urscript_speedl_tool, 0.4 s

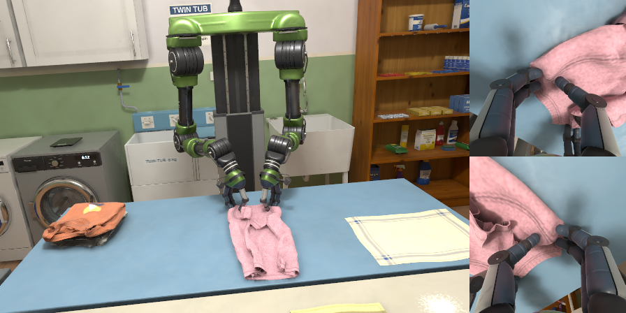R -28 589 1187, 0 100 0, -73 0 68, 23, tips 0 -21 145, 12 21 146, -12 19 147. L 104 589 1179, -1 100 -1, -61 -1 -80, 21, tips 0 20 145, 12 -18 147, -12 -17 147. Base. Camera 1458, -2 31 95, 100 6 0

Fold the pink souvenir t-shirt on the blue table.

speedl(in_tool([0.000, -0.008, -0.001, 0.00, 0.00, 0.00]), a=5) # right
rq_move(230) # right
set_thumb([0.000, 0.009, 0.002]) # right
set_index([0.000, -0.007, 0.002]) # right
set_middle([0.000, -0.013, 0.000]) # right
speedl(in_tool([-0.002, 0.006, 0.000, 0.00, 0.00, 0.00]), a=5) # left
rq_move(244) # left
set_thumb([0.000, -0.012, 0.000]) # left
set_index([0.000, 0.011, -0.001]) # left
set_middle([0.000, 0.012, -0.001]) # left
set_base([0.000, 0.000, 0.000])
